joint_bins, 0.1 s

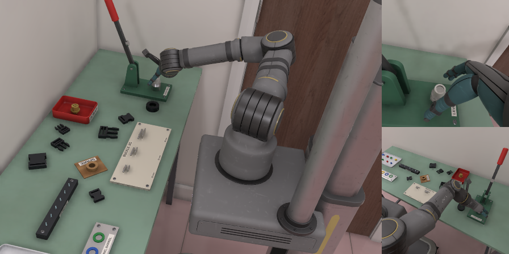R joints 109 78 72 112 -135 69 145, 350 -433 63, 48 -22 -85, -43 -90 0, 76, tips 13 -6 104, 17 80 106, 3 84 105. Torso joints 536. Base. Camera 198 792 827, 1 -79 -61, -99 -10 12

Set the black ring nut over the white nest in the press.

134 121 130 133 139 116 102 190 128 128 128 128 128 128 128 128 128 128 128 128 128
